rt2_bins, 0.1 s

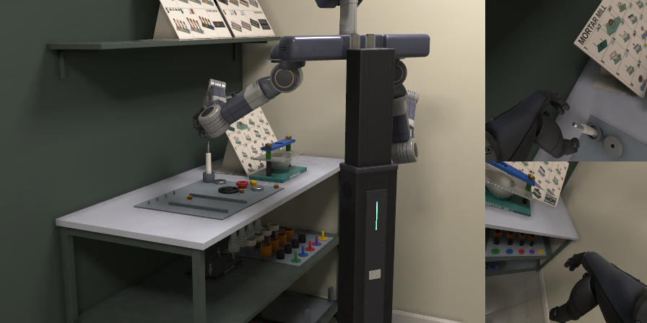R 354 -397 152, 0 0 -100, 100 0 0, 84, tips 15 -3 124, 23 96 125, 7 96 125, -10 40 66, -22 39 60. L 594 329 203, -1 0 -100, -99 -14 1, 56, tips 15 -11 124, 24 -83 125, 6 -82 125, -10 -40 66, -21 -39 59. Base. Camera -1967 1197 644, 91 -36 -20, -37 -93 -1

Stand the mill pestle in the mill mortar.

0 128 128 128 128 128 128 32 128 128 128 128 128 128 128 128 128 128 128 128 128 128 128 128 128 127 128 128 128 106 128 128 128 128 128 128 128 128 128 128 128 128 128 128 128 128 128 128
